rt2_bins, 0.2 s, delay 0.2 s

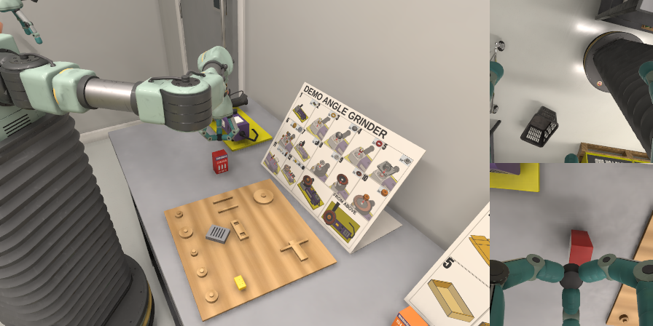R 331 -528 116, 0 0 -100, -92 -38 0, 17, tips 0 -17 132, 15 8 132, -14 8 132. L 392 226 338, 0 0 -100, 0 -100 0, 142, tips 0 82 147, 71 -41 147, -71 -41 147. Base. Camera -439 -868 663, 75 25 -61, 31 -95 0

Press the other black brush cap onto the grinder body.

0 164 138 129 129 129 128 251 128 128 128 128 128 128 128 128 128 128 128 128 128 128 128 0 128 128 128 128 128 128 128 128 128 128 128 128
